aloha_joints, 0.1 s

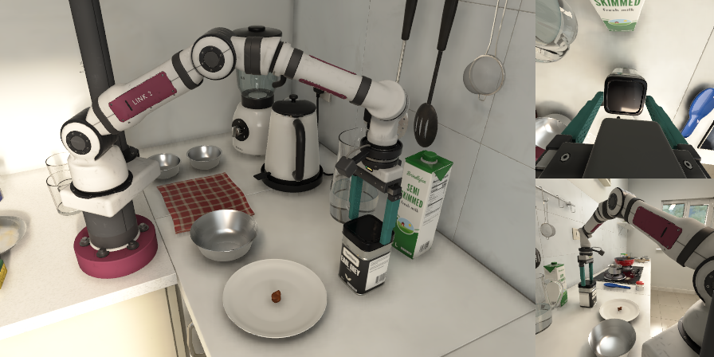R joints -10 53 57 -24 83 -64, 523 95 140, 0 0 -100, 76 -65 0, 77. Camera 555 -565 618, -29 81 -51, 94 34 0
[-0.178, 0.918, 0.992, -0.416, 1.457, -1.111, 0.96]

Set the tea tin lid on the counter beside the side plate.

[-0.178, 0.907, 0.968, -0.433, 1.502, -1.127, 0.85]
